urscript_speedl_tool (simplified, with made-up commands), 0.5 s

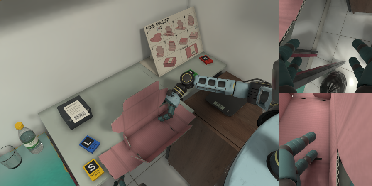R 81 757 576, -66 52 -55, -68 -8 73, 29, tips 19 -23 131, 19 22 131, -19 23 131, -19 -23 131. L -47 825 265, -1 73 68, 76 45 -47, 88, tips 19 53 131, 19 -52 131, -19 -53 131, -19 53 131. Base. Camera 1639, -1 72 69, 100 1 0

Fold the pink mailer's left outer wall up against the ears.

right: speedl(in_tool([0.000, 0.000, 0.000, 0.00, 0.00, 0.00]), a=5)
right: rq_move(218)
right: set_thumb([0.000, 0.000, 0.000])
right: set_index([0.000, 0.003, 0.000])
right: set_middle([0.000, 0.000, 0.000])
right: set_ring([0.000, 0.000, 0.000])
left: speedl(in_tool([0.146, -0.033, -0.044, -0.18, -0.74, -0.04]), a=5)
left: rq_move(49)
left: set_thumb([0.000, 0.000, 0.000])
left: set_index([0.000, -0.002, -0.002])
left: set_middle([0.000, 0.000, 0.000])
left: set_ring([0.000, 0.000, 0.000])
set_base([0.000, 0.000, 0.000])
